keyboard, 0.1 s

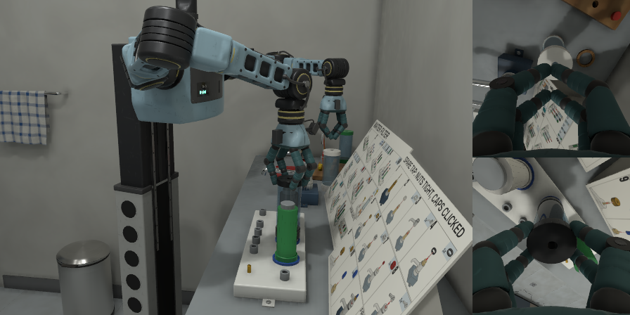R 123 283 913, 1 100 -2, 65 -2 -76, 38, tips 19 -26 130, 19 28 131, -19 28 131, -19 -27 131. L 324 266 1380, 0 100 0, 99 0 11, 0, tips 18 6 130, 19 -7 130, -19 -7 130, -19 6 130. Base. Camera 464, 0 24 97, 100 0 0

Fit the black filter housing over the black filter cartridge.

R> e11 x15
